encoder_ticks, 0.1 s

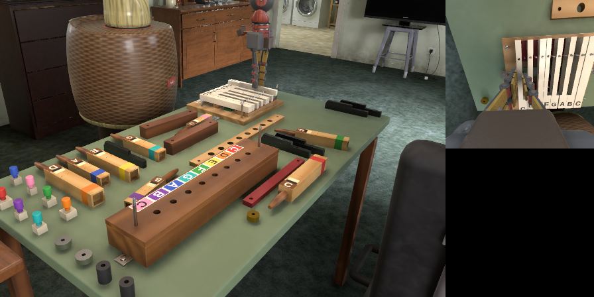R joints -11 16 44 97 0 21 27, 500 90 76, 1 0 -100, -28 -96 0, 12. Torso joints 265. Base. Camera 853 -1209 468, -31 84 -44, 93 36 3
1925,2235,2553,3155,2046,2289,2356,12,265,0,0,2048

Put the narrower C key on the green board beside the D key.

1925,2247,2558,3148,2045,2280,2352,7,265,0,0,2048
